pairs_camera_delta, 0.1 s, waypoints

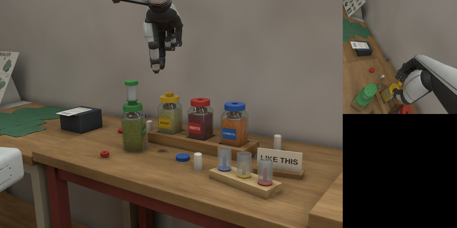R -44 -150 1197, 3 95 32, 5 -32 95, 34, tips 21 39 176, 33 94 178, 9 94 178, -14 57 93, -31 55 84. Base. Camera 393, -3 -97 -24

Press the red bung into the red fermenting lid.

position x=-23 y=-15 z=-19 rotation rx=-0.1 ry=+12.2 rz=+3.3 grip=-1 thumb thumb_x=+0 thumb_y=+0 thumb_z=+0 index index_x=+0 index_y=-1 index_z=-1 middle middle_x=+0 middle_y=+0 middle_z=+0 ring ring_x=+0 ring_y=+0 ring_z=+0 little little_x=+1 little_y=+1 little_z=-1 | base forward=+0 left=+0 turn_left=+0.0
